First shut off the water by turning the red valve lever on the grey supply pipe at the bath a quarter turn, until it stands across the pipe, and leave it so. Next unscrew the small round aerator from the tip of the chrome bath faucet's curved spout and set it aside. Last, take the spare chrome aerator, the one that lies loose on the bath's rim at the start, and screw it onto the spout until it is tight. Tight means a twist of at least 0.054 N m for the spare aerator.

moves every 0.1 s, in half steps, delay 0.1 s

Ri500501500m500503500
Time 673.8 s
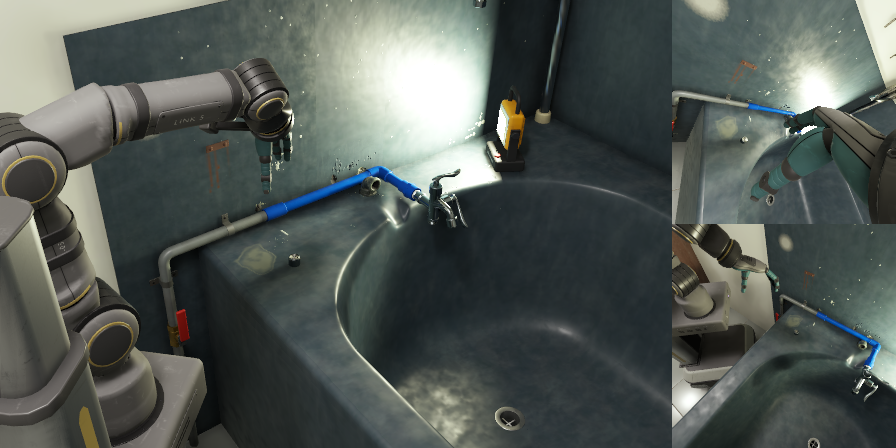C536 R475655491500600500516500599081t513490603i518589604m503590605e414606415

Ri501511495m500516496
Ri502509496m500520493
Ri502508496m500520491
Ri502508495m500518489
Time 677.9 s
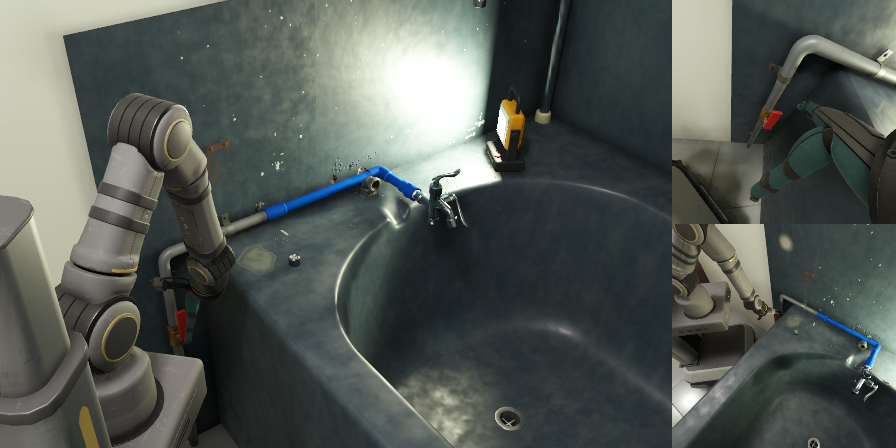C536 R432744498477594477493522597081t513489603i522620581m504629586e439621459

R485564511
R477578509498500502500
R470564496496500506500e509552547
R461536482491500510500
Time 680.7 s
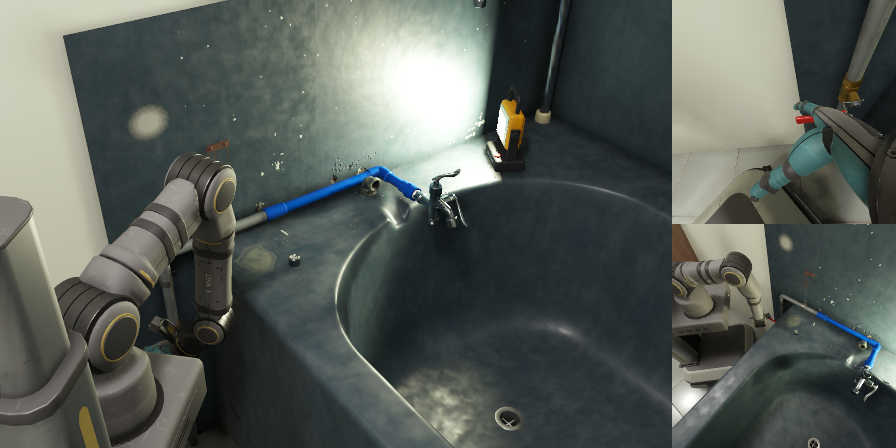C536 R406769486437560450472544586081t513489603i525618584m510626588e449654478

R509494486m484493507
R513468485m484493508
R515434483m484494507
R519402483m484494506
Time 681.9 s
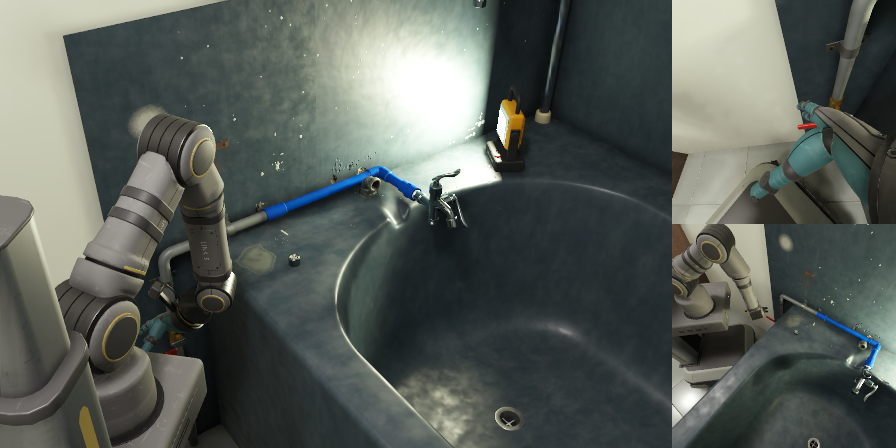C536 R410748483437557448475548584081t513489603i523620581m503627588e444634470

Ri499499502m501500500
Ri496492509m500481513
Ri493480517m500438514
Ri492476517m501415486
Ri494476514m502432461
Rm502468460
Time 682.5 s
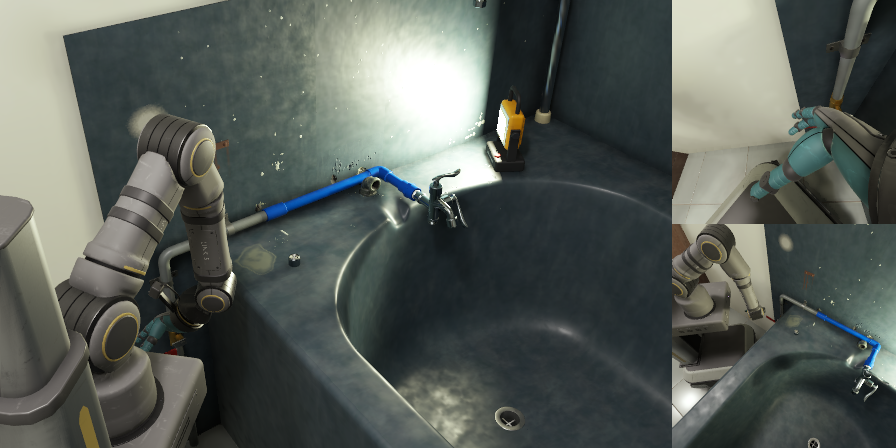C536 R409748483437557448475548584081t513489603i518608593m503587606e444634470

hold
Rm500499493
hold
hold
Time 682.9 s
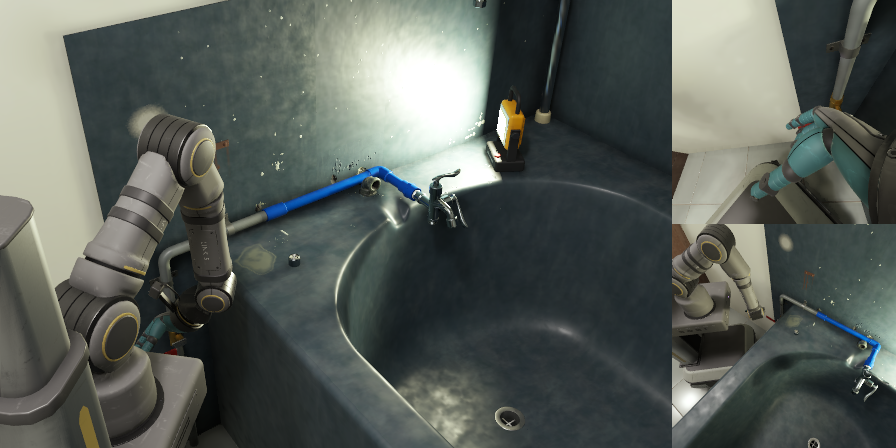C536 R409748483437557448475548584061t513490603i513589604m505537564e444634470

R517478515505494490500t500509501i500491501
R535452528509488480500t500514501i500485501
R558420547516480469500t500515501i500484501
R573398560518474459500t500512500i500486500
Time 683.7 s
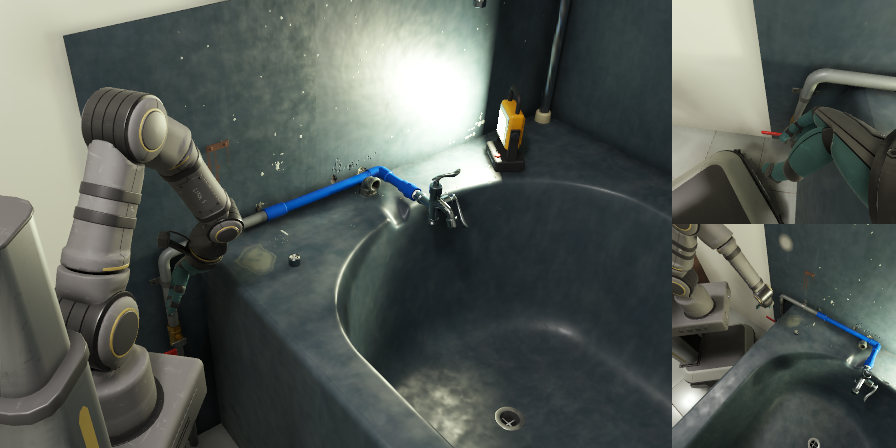C536 R427726496468580449473544586022t513515605i513562605m505537562e431617457

R598390579527470443500t500501500i500499500
R602400582529472440500t500506499i500493499
R609418586532472436500t502523494i503478494m500500498
R613438588536476434500t500502500i500500501m499500500
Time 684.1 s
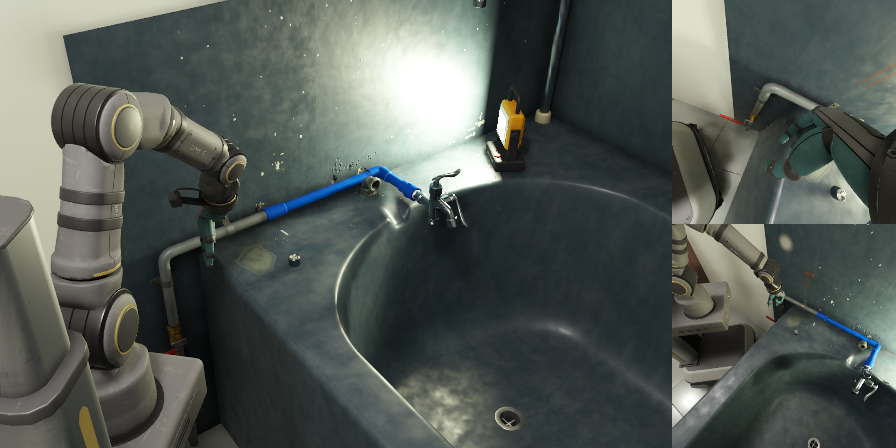C536 R444709509503592460472539588015t513519604i513557604m506537562e426611448

R617462593540478432500i499507502
R617482591542482430500
R623498589542482430500
R628506583542480430500
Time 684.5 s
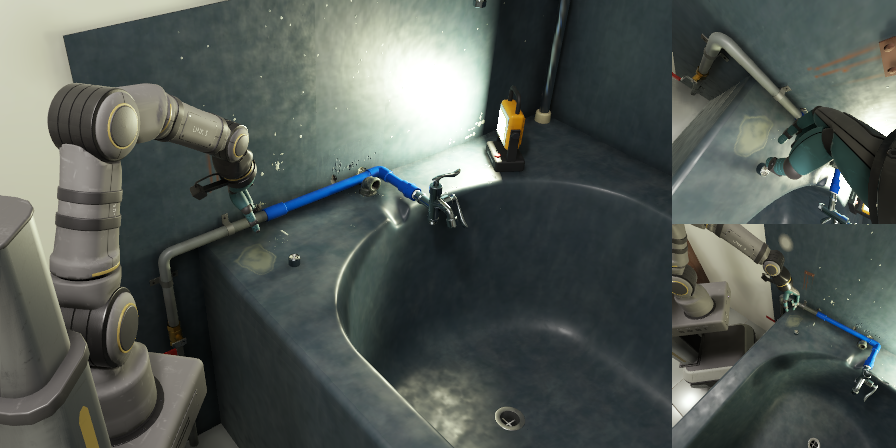C536 R464703524542589482474530592016t513520604i513559605m505537562e425611448

R640508574538474430500
R647506562534470430500
R655500551528468431500
R660496541522466433500
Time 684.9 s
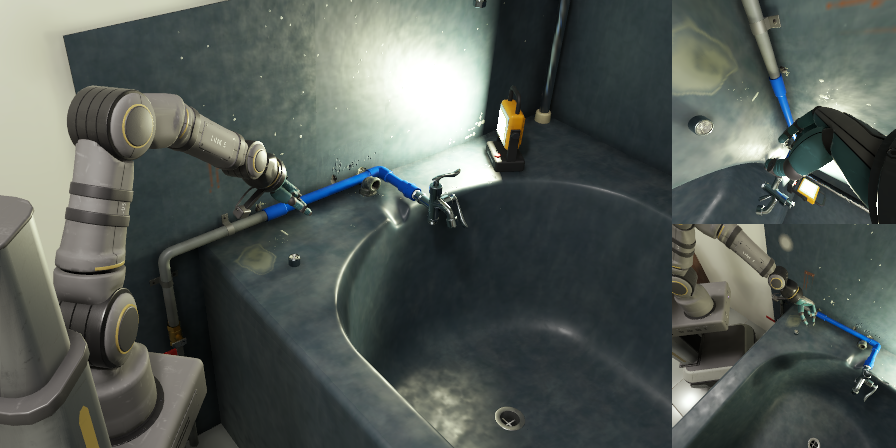C536 R487702537573568507471521593017t513519604i513560606m505537562e428616456

R665492531515464437500
R667490523511462439500
R667486517509460438500
R667484515507460440500e612574504
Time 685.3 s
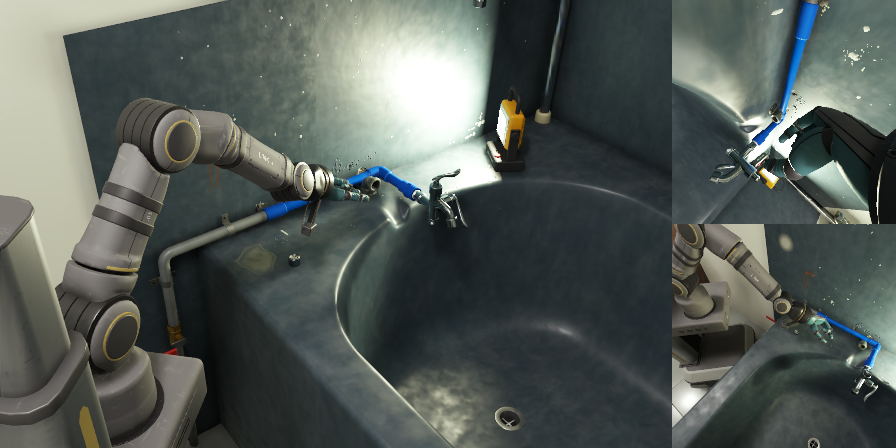C536 R513699543588538528461525589017t513519604i513560606m505537562e440623461

R666484513505460442500
R658486511505464446500
R632490507505470454500
R600494503504476464500
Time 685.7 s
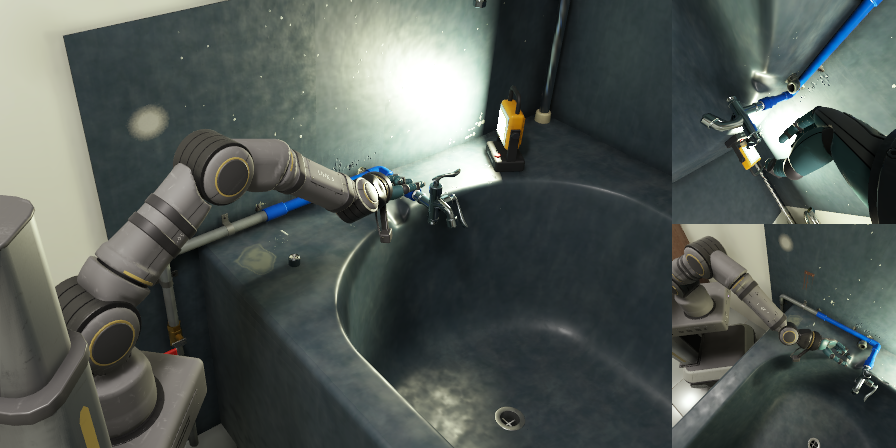C536 R539695547587508548453537580017t513519604i513560606m505537562e457636462

R560498499501486478500
R530500498
R510502499500498496500
hold
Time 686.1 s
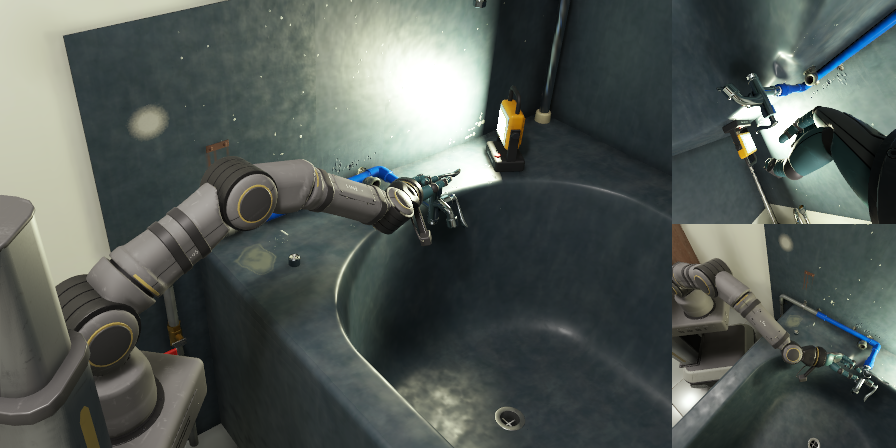C536 R549694547583497555451542576017t513519604i513560606m505537562e465646462

hold
hold
R500502500
R500512500e500514500
R500528500e500532500
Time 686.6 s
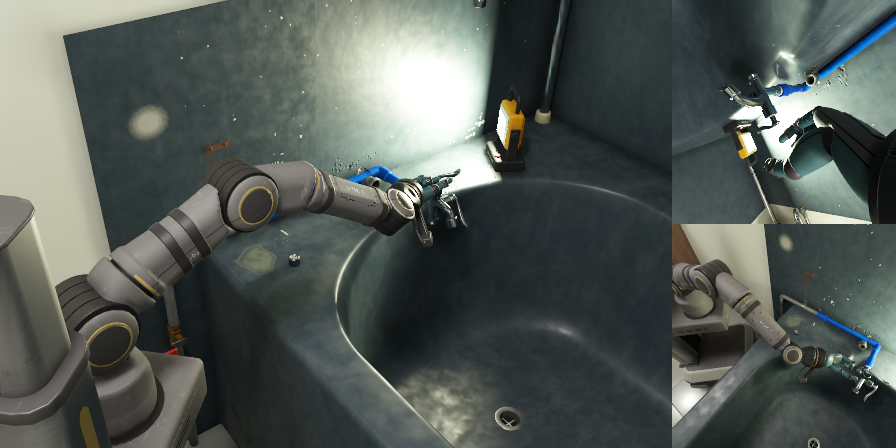C536 R549695547583497555451542576017t513519604i513560606m505537562e465647462

R500548500e500550500
R500562500e502562500
R500572500e502566502
R500568500e502564502
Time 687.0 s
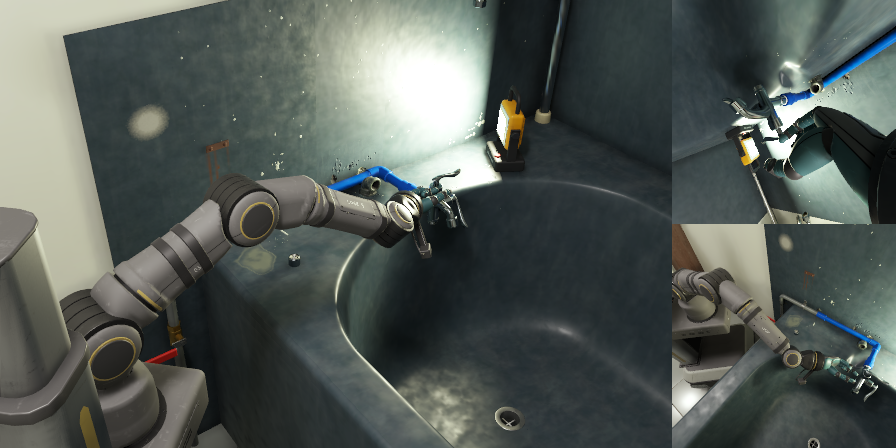C536 R549702547583497555451542576017t513519604i513560606m505537562e465653462

R500560500e502560500
R500556500e500558500
R500556500e500558500
R500556500e500558500
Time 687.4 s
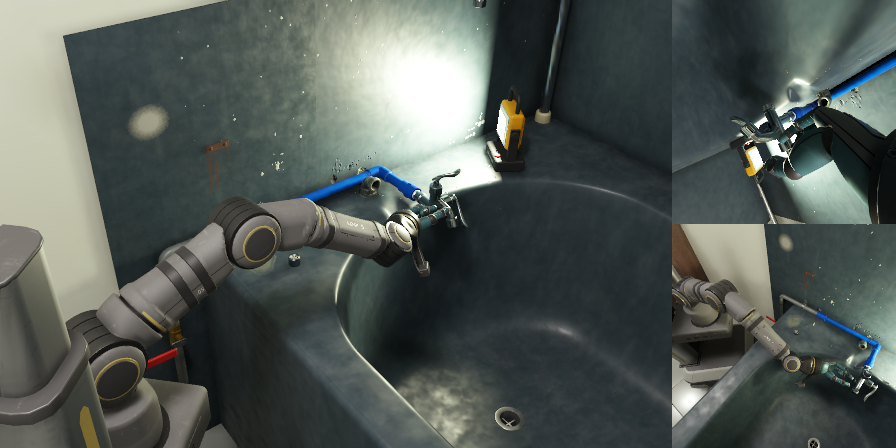C536 R549712547583497555451542576017t513519604i513560606m505537562e466663462

R500558502e500558500
R500552500e500554500
R500540500e498546498
R498524500
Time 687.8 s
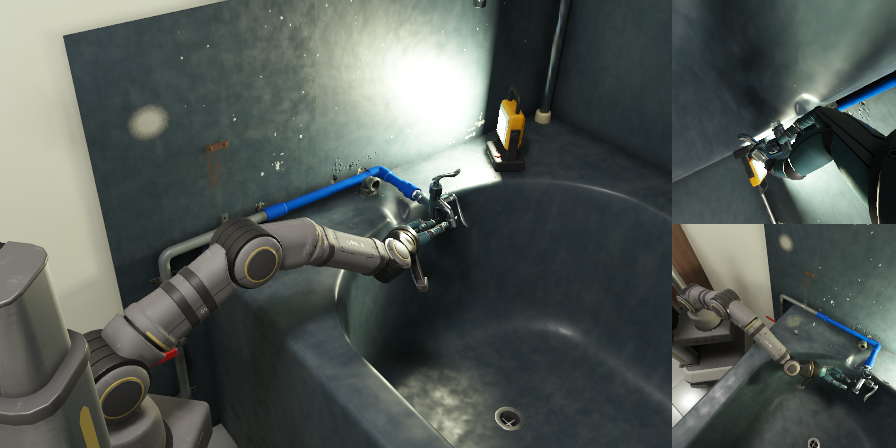C536 R549722547583497555451542576017t513519604i513560606m505537562e466673462

hold
hold
R500500500
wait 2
R520496509500494502500
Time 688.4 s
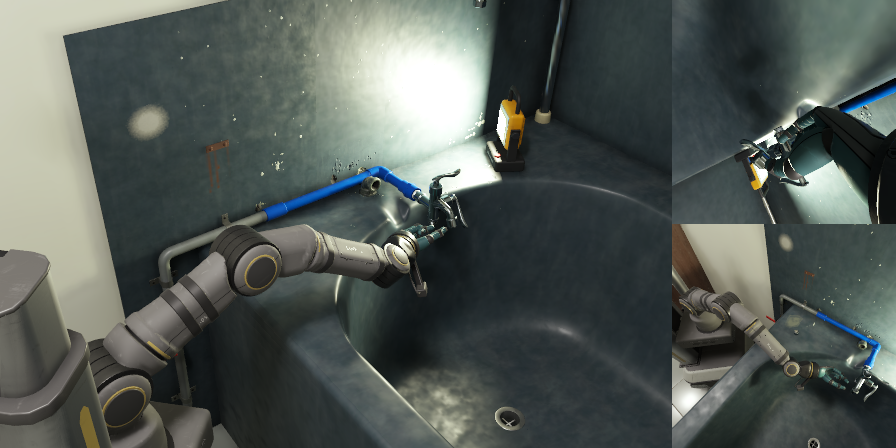C536 R549724547583497555451542576017t513519604i513560606m505537562e465676462

R537492518500488504500
R549492523498486504500
R543496522498488502500
R527498518498492502500
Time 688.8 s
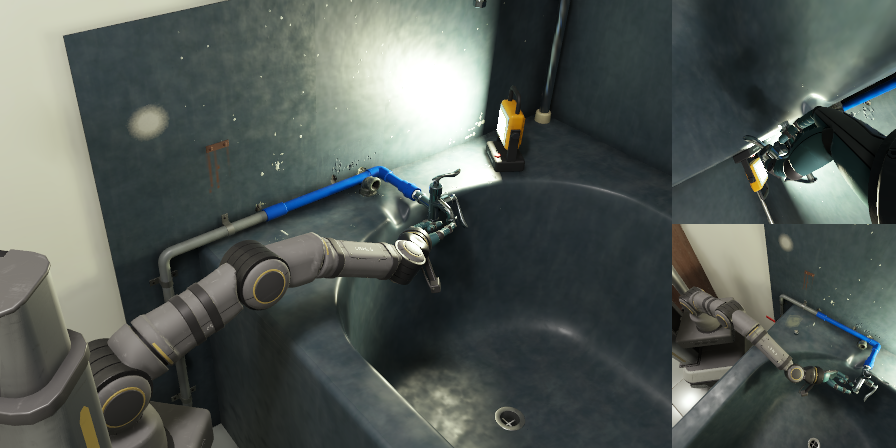C536 R555723550580498560446541573017t513519604i513560606m505537562e468683462

hold
hold
hold
hold
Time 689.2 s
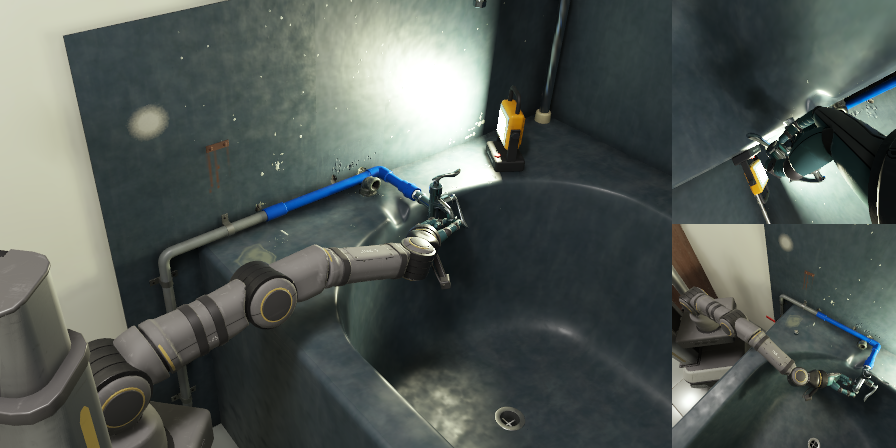C536 R557723552579499562444542572017t513519604i513560606m505537562e471693462

hold
Rt500505500i500494500
hold
R498500500500502498500i500494500
Rt500499500i500494500
Rt500503500i500495499
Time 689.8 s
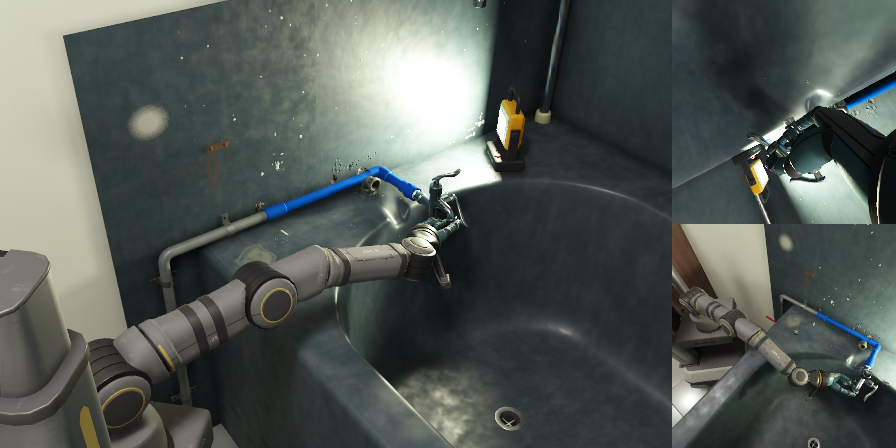C536 R557723552579499562444542572012t513522604i513555606m505537562e471693462

R500498502500504500500t501513497i502487496m500500498
R500498502504514496500t502523492i503480491m500500497
R500498504506526494500t503525491i504478490
R498498506507536490500t502526491i504477490m500500497
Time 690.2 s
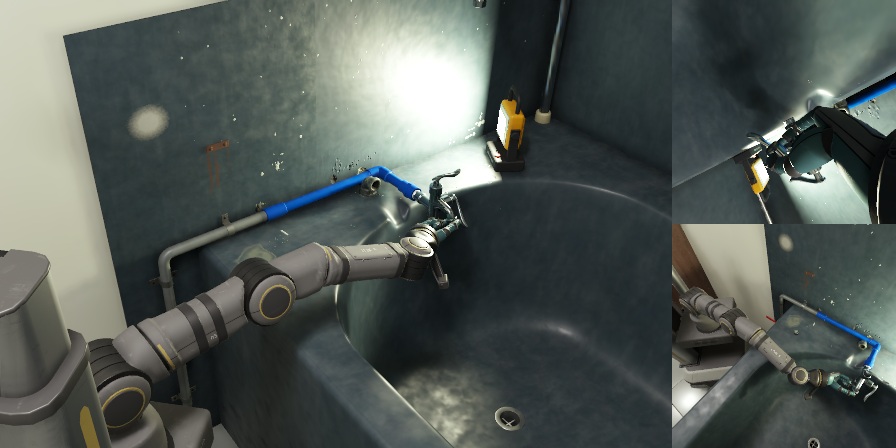C536 R557723552580498560446542573009t513523604i513552605m505537561e470691462

R496500506507540490500t502524491
R496500506507540490500m500500497
R498504506506542492500
R498504506506542492500
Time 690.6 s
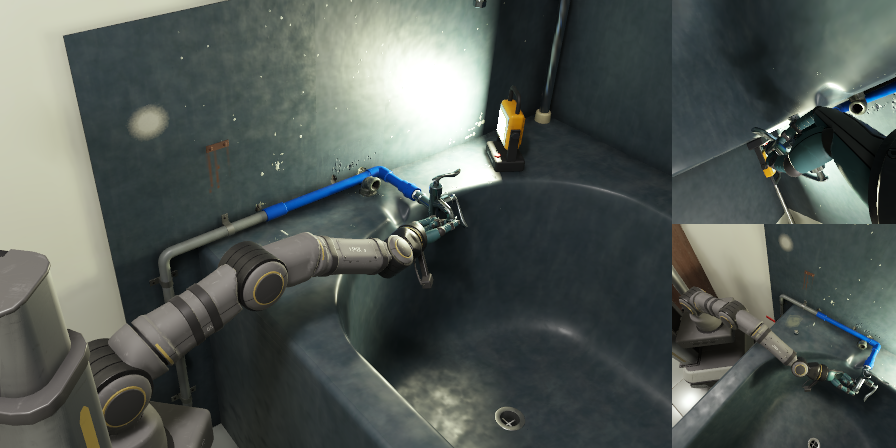C536 R557722552590491542465540584009t514524604i515552605m505537557e467685465

R498504506506540492500m500500498
R498504504504530494500
hold
R500502500t502525490m500500498
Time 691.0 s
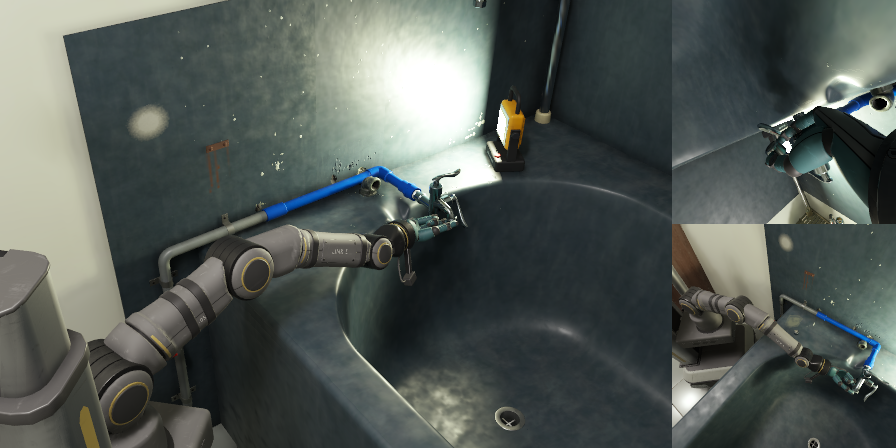C536 R557723553597486522485538591009t514523605i516552605m505537555e461687471

hold
hold
hold
Rt500513496i500488496
Rt499500500i500499500
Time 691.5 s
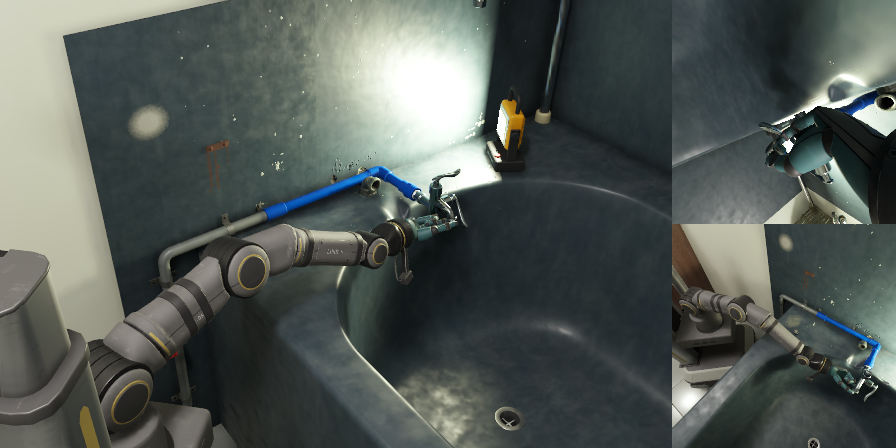C536 R557723553597486519488538592009t514523605i515552605m505537553e459688472

R500502498500498500500t500499500i500501500
R500500498500494498500t500499500i501502500
R504498496500484496500t501499500i501502500
R508498498498472494500t501498500i501502500
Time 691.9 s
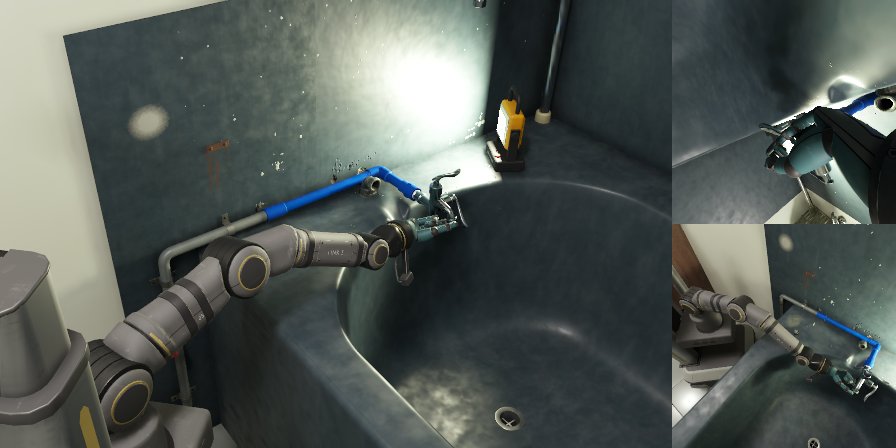C536 R557723552597485520487538591012t513521605i515555606m505537553e460688472

R520496501498464492500t500496500i499505500m500500504
R526496505496462492500t499497500i498504500m500500505
R517502511496472494500t499499500m500499506
R501510514i498501500m500500505
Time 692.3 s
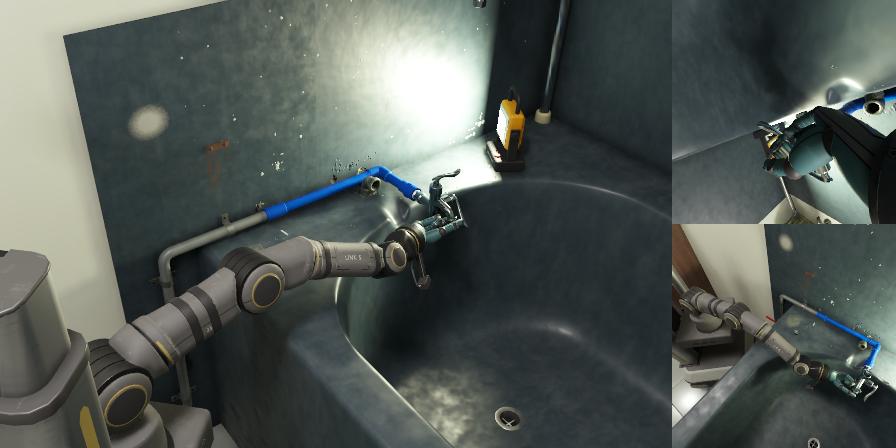C536 R560722554591482538472540587017t513518605i514559606m505537557e466691467

R481512511m500500504
R472510500
R464508494
R462508492m500500501
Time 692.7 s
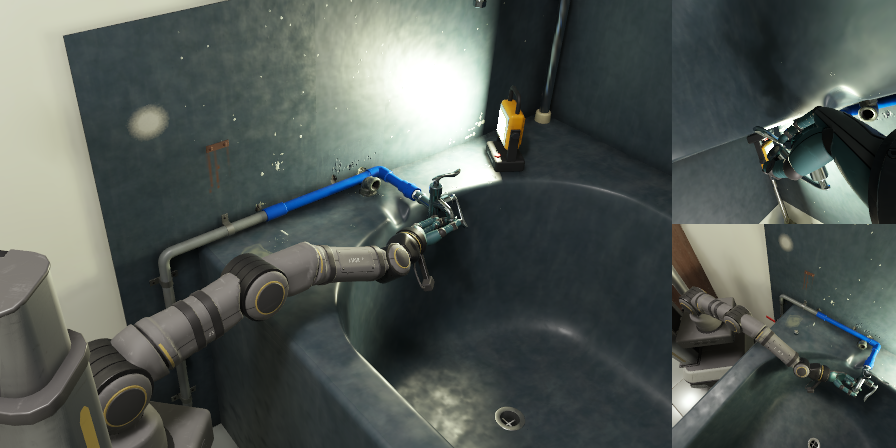C536 R558724555589481542468541586020t513515605i513560606m505536561e467693466

R471502482t500506499e492450494
R486494471t500508499
R504486460t500509499
R518480463t500503499
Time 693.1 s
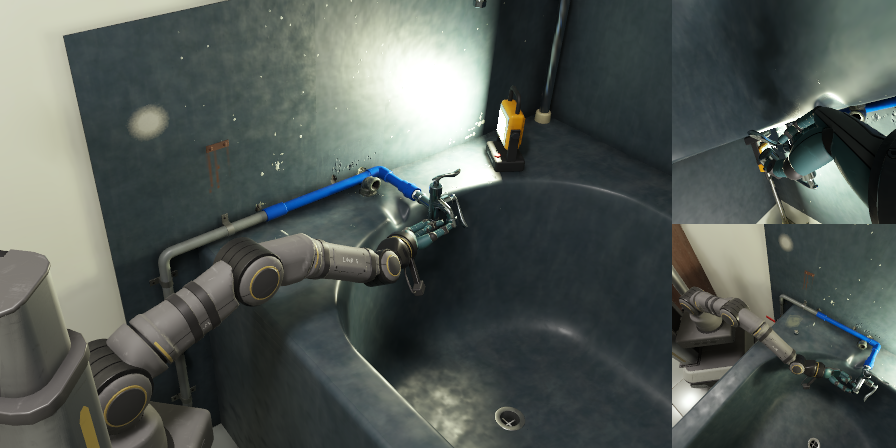C536 R554724551589481542468541586017t513518605i513560606m505536562e465685466

R525484481t500499500
R528488502
R531492514
R535492518502500500500
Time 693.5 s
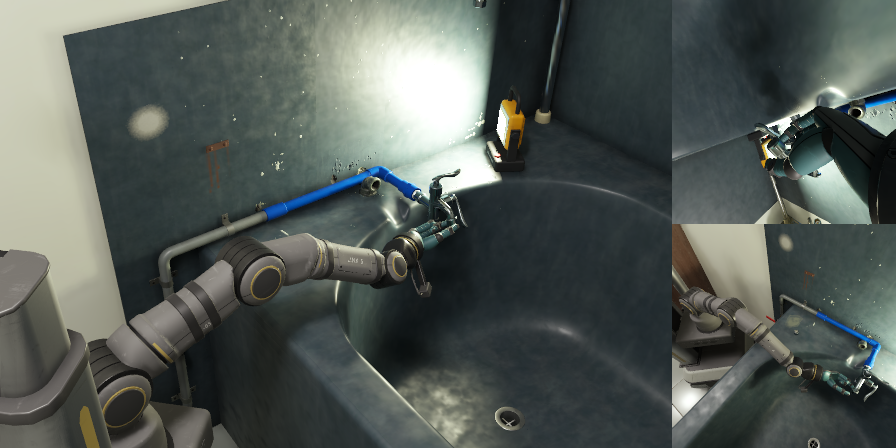C536 R557722549589482542468541585018t513519604i513564606m505536562e466683464

R527496521i500495499
R515502527i500494499
R498510530i500495499
R486514529i500499500
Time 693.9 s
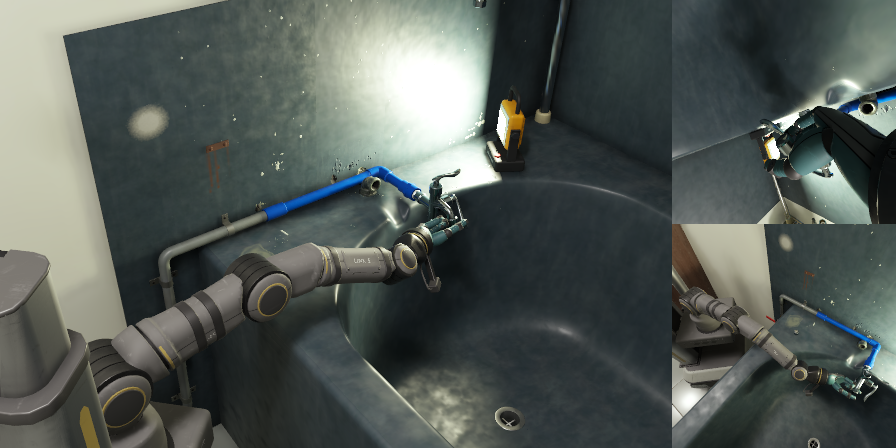C536 R561722552589482542468541586017t513519604i513559605m505536560e469692464

R477514517i500501500
R470512502m500501502
R464508494
R462510492
